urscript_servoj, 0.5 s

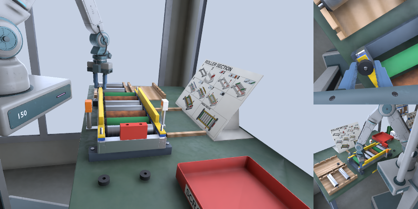R joints -69 31 -7 126 8 23 149, 239 359 95, 0 1 -100, 100 -6 0, 33. Torso joints 571. Base. Camera 601 -544 367, -7 94 -34, 99 11 9
servoj([-1.2059, 0.5343, -0.1139, 2.1985, 0.1472, 0.4096, 2.6041])
rq_move(178)
set_torso([0.571])
set_base([0.000, 0.000, 0.0000])

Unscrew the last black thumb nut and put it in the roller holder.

servoj([-1.2197, 0.5365, -0.1314, 2.1964, 0.1686, 0.4124, 2.6460])
rq_move(205)
set_base([0.000, 0.000, 0.0005])
